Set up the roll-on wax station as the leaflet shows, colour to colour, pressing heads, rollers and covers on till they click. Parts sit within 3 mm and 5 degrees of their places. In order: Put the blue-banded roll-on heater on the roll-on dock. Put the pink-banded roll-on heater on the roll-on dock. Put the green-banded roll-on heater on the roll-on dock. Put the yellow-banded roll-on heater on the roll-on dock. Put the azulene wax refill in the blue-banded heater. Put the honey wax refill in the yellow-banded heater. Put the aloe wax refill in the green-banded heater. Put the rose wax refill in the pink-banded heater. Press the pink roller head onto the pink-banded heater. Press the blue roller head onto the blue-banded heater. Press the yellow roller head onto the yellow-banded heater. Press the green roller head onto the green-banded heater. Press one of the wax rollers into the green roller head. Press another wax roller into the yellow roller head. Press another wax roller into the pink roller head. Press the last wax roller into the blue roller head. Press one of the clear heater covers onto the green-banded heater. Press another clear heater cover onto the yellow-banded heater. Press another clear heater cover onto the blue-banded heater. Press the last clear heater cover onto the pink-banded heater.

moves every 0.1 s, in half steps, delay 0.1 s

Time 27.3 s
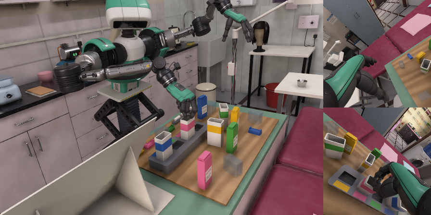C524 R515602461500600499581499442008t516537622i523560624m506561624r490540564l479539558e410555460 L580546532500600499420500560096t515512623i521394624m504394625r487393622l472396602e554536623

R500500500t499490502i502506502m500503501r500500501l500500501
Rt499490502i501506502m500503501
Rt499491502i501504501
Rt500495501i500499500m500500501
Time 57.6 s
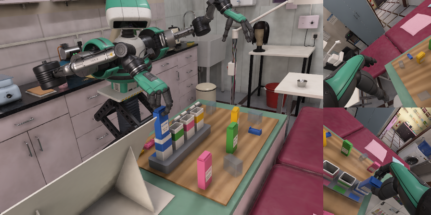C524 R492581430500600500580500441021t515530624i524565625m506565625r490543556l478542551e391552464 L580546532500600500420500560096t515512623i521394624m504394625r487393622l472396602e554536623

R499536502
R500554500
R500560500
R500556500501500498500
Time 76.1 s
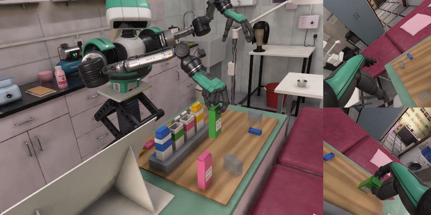C524 R535585437501600499581498442021t516530624i524566625m506565625r490542556l478541551e433552462 L580546532500600500420500560096t515512623i521394624m504394625r487393622l472396602e554537623

R395460528e401488494
R399464529e403494501
R402468530e414494507
R419480525
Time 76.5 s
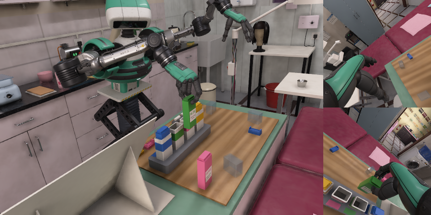C524 R514577443501600498581498442021t516530624i524566625m506565625r490542556l478541551e412550460 L580546532500600500420500560096t515512623i521394624m504394625r487393622l472396602e554536623

R444496518
R470508509
hold
R497502501
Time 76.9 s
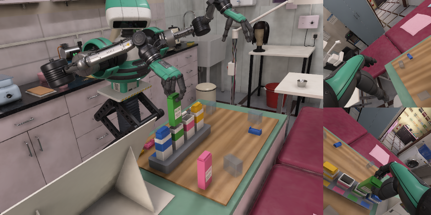C524 R503577446501600499581499442021t516530624i524566625m506565625r490542556l478541551e400551462 L580546532500600500420500560096t515512623i521394624m504394625r487393622l472396602e554536623

hold
hold
hold
R500502500500498500500
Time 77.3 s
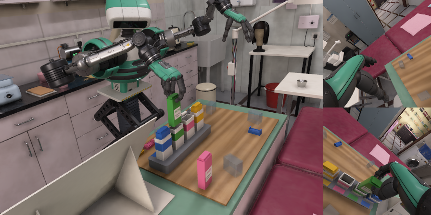C524 R503577446500600499582499442021t516530624i524566625m506565625r490542556l478541551e400551462 L580546532500600500420500560096t515512623i521394624m504394625r487393622l472396602e554536623

R500506500
R500510500
R500510500
R500508500
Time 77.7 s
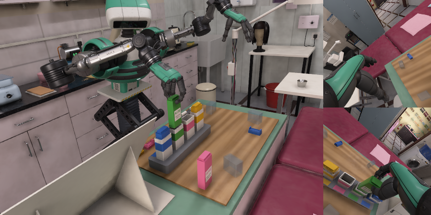C524 R503578446500600499582499443021t516530624i524566625m506565625r490542556l478541551e400551462 L580546532500600500420500560096t515512623i521394624m504394625r487393622l472396602e554536623

R499506502
R499508502t501518494r500501499
R500510500
R498508499
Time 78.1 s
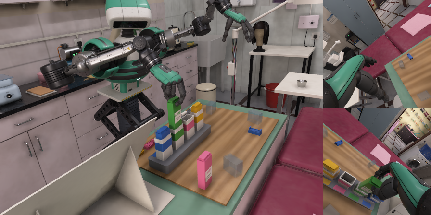C524 R503580446500600499582499443021t516530624i524566625m506565625r490542556l478541551e399552462 L580546532500600500420500560096t515512623i521394624m504394625r487393622l472396602e554536623

hold
hold
hold
R500516500
R500536500
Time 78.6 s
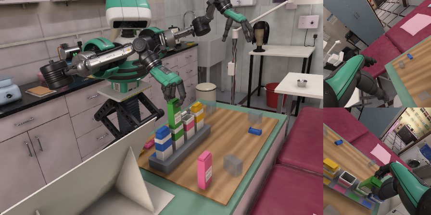C524 R503581446500600499582499443021t515530624i524566625m506565625r490543556l478541551e399552462 L580546532500600500420500560096t515512623i521394624m504394625r487393622l472396602e554536623

R499554502
R499560502
R499556502
R500544500499498497500
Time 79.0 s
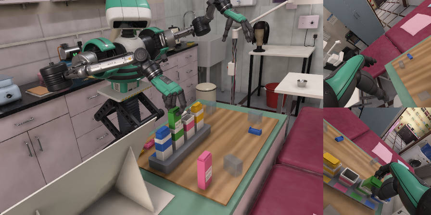C524 R503591446500600499582499443021t515530624i524566625m506565625r490543556l478541551e398554462 L580546532500600500420500560096t515512623i521394624m504394625r487393622l472396602e554536623

R499532502
R499522502500500500500
R499514502
R500510500
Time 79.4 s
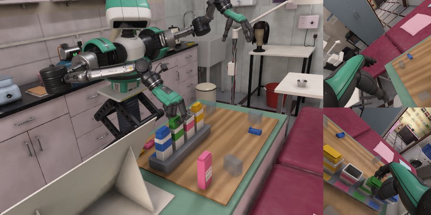C524 R503600446501600499582499443021t515530624i524566625m506565625r490543556l478541551e397556463 L580546532500600500420500560096t515512623i521394624m504394625r487393622l472396602e554536623

R500506500
hold
hold
Rt500509498i499496499m500495498
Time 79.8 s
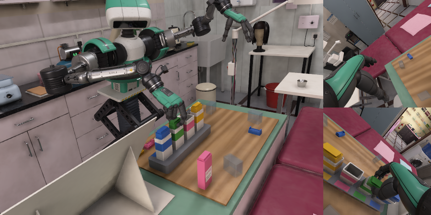C524 R503601446501600499582499443023t515528624i524566625m507566625r490543556l478541551e397556463 L580546532500600500420500560096t515512623i521394624m504394625r487393622l472396602e554536623

R500498500t500499500i500499500m500499500
Ri500501500m500501500
Rt500499500i500502500m500502500
Rt500499500i500503500m500503500
Rt500498500i500503500m500503500
Rt500493500i500505500m500505500r500499504l500500502
Rm500505500l500499503
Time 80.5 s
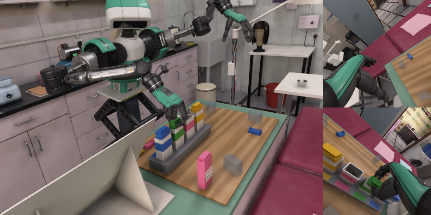C524 R503601446501600499582499443027t515527624i524569625m507569625r490543556l478541551e397556463 L580546532500600500420500560096t515512623i521394624m504394625r487393622l472396602e554536623

Rr500498507l501498506
R500494500r500499504l500499504
R501470498r500500502l500500502
R506448489t500497500i500503500m500502500r500500502l500500502
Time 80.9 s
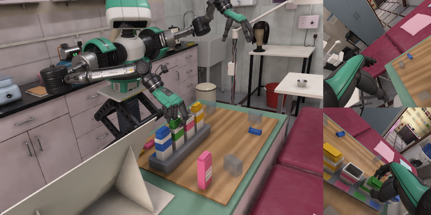C524 R503600446501600499582499443037t515521624i524573625m507574625r490541562l478540556e397556462 L580546532500600500420500560096t515512623i521394624m504394625r487393622l472396602e554536623

R518448457t500496500m500503500
R532466424i500503500r500500502e545488489
R543490404r500500502l500500502
R547508397500502500500
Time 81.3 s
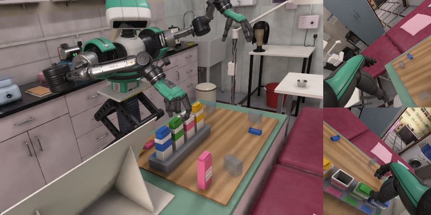C524 R507591438501600499582499443043t515518624i524576625m507576625r490541564l478540558e402554461 L580546532500600499420500560096t515512623i521394624m504394625r487393622l472396602e554537623

R548518395l501500501
R545518397500502500500r500499501l501499501
R541520402
R538522411498502499500
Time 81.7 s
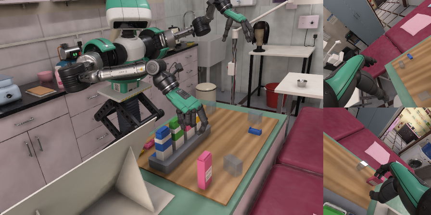C524 R517594416500600501582500443044t515517624i524577625m507577625r490541565l479539559e418555460 L580546532500600500420500560096t515512623i521394624m504394625r487393622l472396602e554537623

R529526436
R518528462
R508520482
hold
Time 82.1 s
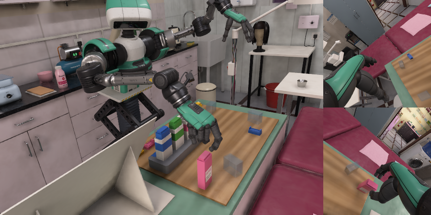C524 R523600402500600501582500442045t515517624i524577625m507577625r490540566l479539560e433557461 L580546532500600500420500560096t515512623i521394624m504394625r487393622l472396602e554537623

hold
hold
hold
hold
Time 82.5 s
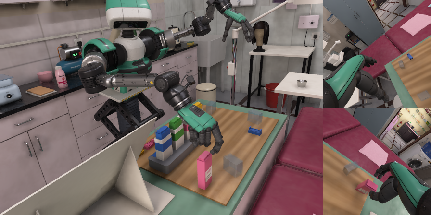C524 R523600402500600500581500442045t515517624i524577625m507577625r490540566l479539560e432557461 L580546532500600500420500560096t515512623i521394624m504394625r487393622l472396602e554537623

hold
R500500500
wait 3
R499508497
R497518495499502502500
R497526497e502502501
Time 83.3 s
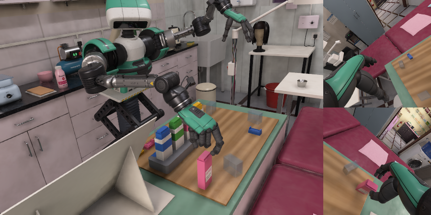C524 R523602401500600500581500442045t515517624i524577625m507577625r490540566l479539560e433558461 L580546532500600500420500560096t515512623i521394624m504394625r487393622l472396602e554537623

R498528499
R500528500
R499528502t500502500i500498500m500497500
R500518500t500505500i500495500m500495500
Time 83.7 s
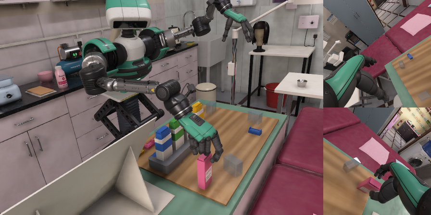C524 R523608401499600500581500441044t515517624i524576625m507576625r490540566l479539560e433560462 L580546532500600500420500560096t515512623i521394624m504394625r487393622l472396602e554537623

hold
R500502500i500496500m500496500
Rt500501500i500499500m500499500
Rt500506499i500497499m500496499r500500499l500501498
Rt500503500i500496500m500495500r500501500l500501500
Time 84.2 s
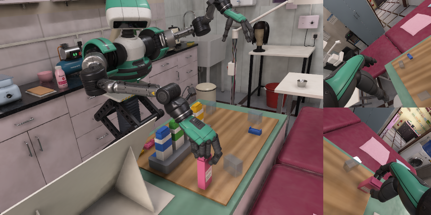C524 R523609401500600500581500441034t515522624i524571625m507571625r490540566l479539560e433560462 L580546532500600500420500560096t515512623i521394624m504394625r487393622l472396602e554536623

Rt500508500i500491500m500490500
Rt500509501i500491501m500496501r500500501l500500501
Ri500496500m500495500
Rt500502499m500497499
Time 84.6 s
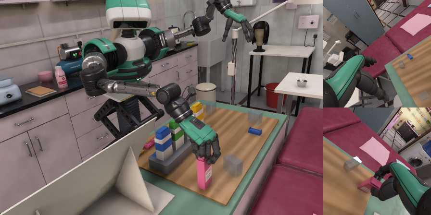C524 R523609401500600500581500441023t515527624i524565626m507565626r490541566l479540560e433560462 L580546532500600500420500560096t515512623i521394624m504394625r487393622l472396602e554536623

Rt501510497i499495498m499493497r500500497l500500498
Rt502518494i498490497m499489495
Rt502521493i498490497r500500497l501500497
Rt502522493i499489497m500488496r500500497l501501497
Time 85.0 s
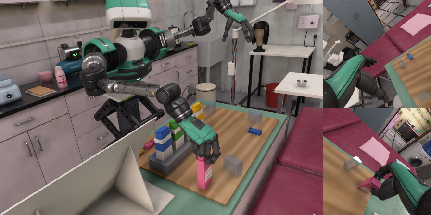C524 R523609401500600500581500441021t515527624i524564625m506564625r490540564l478539558e433560462 L580546532500600500420500560096t515512623i521394624m504394625r487393622l472396602e554537623

Rr500500497
Rr500500497l500500498
Rm499488495r500500497l500500498
R501486503
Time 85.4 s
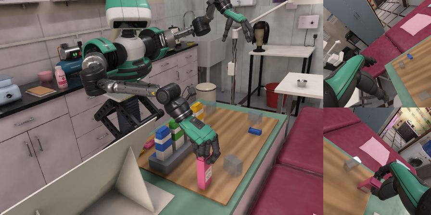C524 R523609401500600500581500441020t516528624i524564625m507563626r490540561l479540555e433560462 L580546532500600500420500560096t515512623i521394624m504394625r487393622l472396602e554536623

R502464507r500501497l500501498
R510440522
R520428542l500501498
R529426561r499501498l500501498
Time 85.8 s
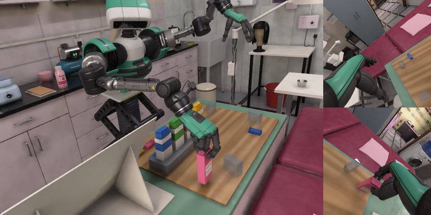C524 R524603403499600500581500441020t516528624i524563625m507563626r490541558l479541553e432558461 L580546532500600500420500560096t515512623i521394624m504394625r487393622l472396602e554537623

R532430573e498468499
R523438581
R509442585r500502499
R493446588
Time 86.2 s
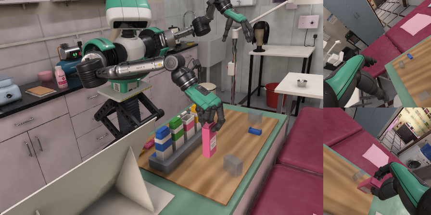C524 R530589417500600499581500441020t516528624i524563625m507563626r490542556l478542551e431552461 L580546532500600500420500560096t515512623i521394624m504394625r487393622l472396602e554537623

R482450591
R471456592
R463460591
R459462590e465484499
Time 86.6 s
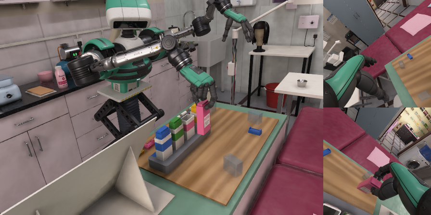C524 R527579436500600499581499441020t516528624i524563625m507563626r490543556l478542551e424549460 L580546532500600500420500560096t515512623i521394624m504394625r487393622l472396602e554537623

R459462590e464480501
R463474585501498503500
R467494578
R476512555
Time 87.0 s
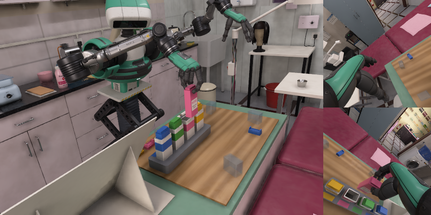C524 R518572456499600498581500441020t516528624i524563625m507563626r490543556l478542551e415546460 L580546532500600500420500560096t515512623i521394624m504394625r487393622l472396602e554536623

R487528529
R495530509
hold
hold
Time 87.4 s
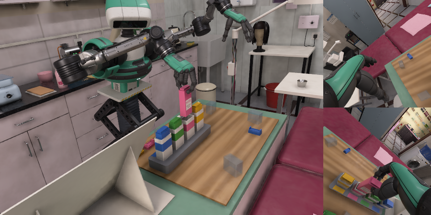C524 R515576461499600499581500442020t516528624i524563625m507563626r490543556l478542551e413548460 L580546532500600500420500560096t515512623i521394624m504394625r487393622l472396602e554536623

hold
hold
hold
R503504497
R504508495
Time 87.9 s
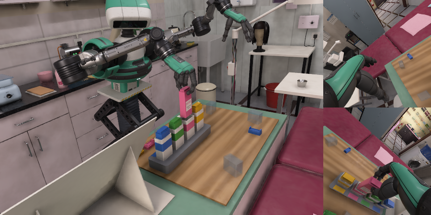C524 R515577461499600499581501442020t516528624i524563625m507563626r490543556l478542551e414548460 L580546532500600500420500560096t515512623i521394624m504394625r487393622l472396602e554536623

R503510497
R501508498500502500500
R500508500
R499508502
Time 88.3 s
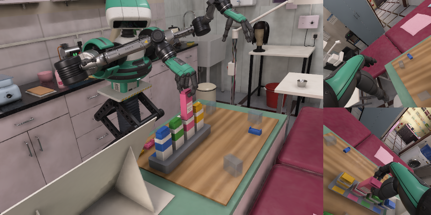C524 R516579461499600499581501441020t516528624i524563625m507563626r490543556l478542551e414549460 L580546532500600500420500560096t515512623i521394624m504394625r487393622l472396602e554536623

R499510502
R500510500
R500506500
hold
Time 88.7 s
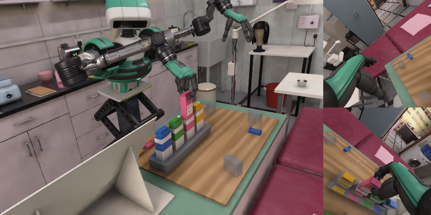C524 R516581461499600499581501441020t516528624i524563625m507563626r490543556l478542551e414549460 L580546532500600500420500560096t515512623i521394624m504394625r487393622l472396602e554536623

hold
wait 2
R497518501
R497538501
R499554502
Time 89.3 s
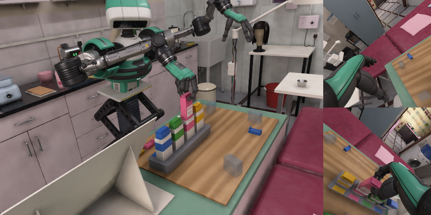C524 R516585461499600499581501441020t516528624i524563625m507563626r490543556l478542551e413551460 L580546532500600499420500560096t515512623i521394624m504394625r487393622l472396602e554536623

R500558500
R500556500
R497546501e494504500
R499530502e500502500
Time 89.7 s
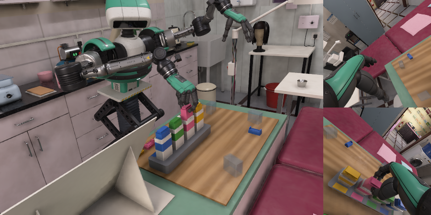C524 R516596461498600499581501441020t516528624i524563625m507563626r490543556l478542551e412554460 L580546532500600500420500560096t515512623i521394624m504394625r487393622l472396602e554536623

R499520502
R500516500
R500512500
hold
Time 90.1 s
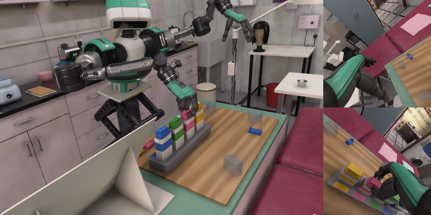C524 R516601461499600499581501441020t516528624i524563625m507563626r490543556l478542551e412555460 L580546532500600500420500560096t515512623i521394624m504394625r487393622l472396602e554537623

hold
Rt502517495i498492497m499491497
Rt501506499i499497499m500497499
Rt500499500i500501500m500501500
Rt500499500i501501500m500501500
Rt500498500i500502500m500502500
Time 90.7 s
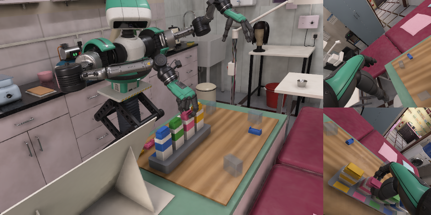C524 R516600461499600499581501441023t516526625i524565625m507564626r490543556l478542551e412555460 L580546532500600500420500560096t515512623i521394624m504394625r487393622l472396602e554537623

Rt500498500i500502500m500502500
R500498500t500495500i500506500m500507500r500499501l500499501
Rt500493500i500508500m500508500r500499502l500500503
Rt500496500r500498506l501498505
Rr500499504l500499503
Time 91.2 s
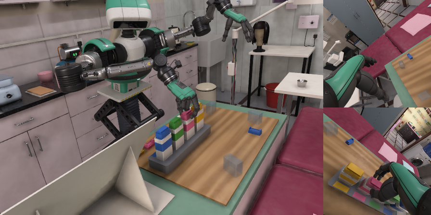C524 R516600461499600499581501441038t515520625i524573625m507573626r490542558l478541554e412555460 L580546532500600500420500560096t515512623i521394624m504394625r487393622l472396602e554537623

R498496499r500499507l501498505
R496474501m499500499r500499505
R489454503t500499500i500501500m499502499l501499503
R460458513t500497500i500503500m500503500r500500502l500500502
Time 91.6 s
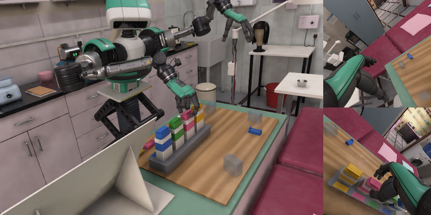C524 R515597461499600499581500441039t515520625i524574625m506574625r490540565l479539558e411554460 L580546532500600500420500560096t515512623i521394624m504394625r487393622l472396602e554537623

R428482523m500503500r500500501l500500501
R407510528
R404530526502500501500
R405544523
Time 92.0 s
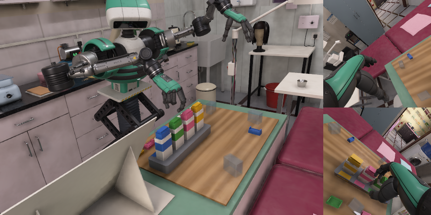C524 R501595465499600499581500441044t515517625i524577625m506577625r490540566l479539559e399554462 L580546532500600499420500560096t515512623i521394624m504394625r487393622l472396602e554537623

R409552517502500501500
R415564503
R427572485
R446572471501500498500
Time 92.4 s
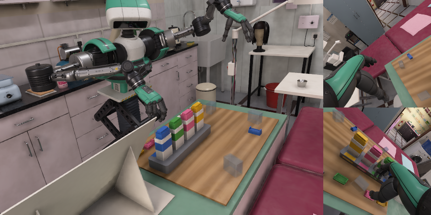C524 R482607467499600499581500441045t515517625i524577625m506577625r490540566l479539559e379555470 L580546532500600499420500560096t515512623i521394624m504394625r487393622l472396602e554537623

R464570461
R480560469
R489546482
R496524492
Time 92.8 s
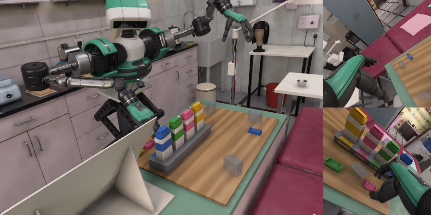C524 R475621460500600500581500441045t515517625i524577625m506577625r490540566l479539559e371555476 L580546532500600500420500560096t515512623i521394624m504394625r487393622l472396602e554537623

R498508499500500500500
hold
R500498500
hold
R501506498
R501514498
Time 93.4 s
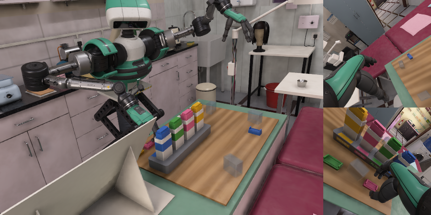C524 R475622460500600500581500441045t515517625i524577625m506577625r490540566l479539559e371555476 L580546532500600500420500560096t515512623i521394624m504394625r487393622l472396602e554537623

R500522500502498501500
R500526500
R500530500500500500500
R500528500t500504500i500497500m500497500
